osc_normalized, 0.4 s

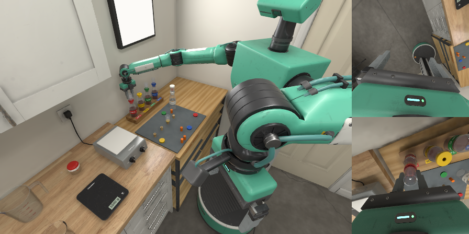R 690 -585 225, 0 -1 -100, -84 -54 0, 33. L 540 452 588, 0 0 -100, 0 -100 0, 110. Base. Camera 689 583 932, -23 -74 -64, -95 30 -1

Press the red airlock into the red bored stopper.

[0.008, -0.015, 0.101, 0.009, -0.002, -0.003, 0.58, 0.005, -0.014, 0.003, 0.000, 0.000, 0.000, -1.00, 0.000, 0.000, 0.000]
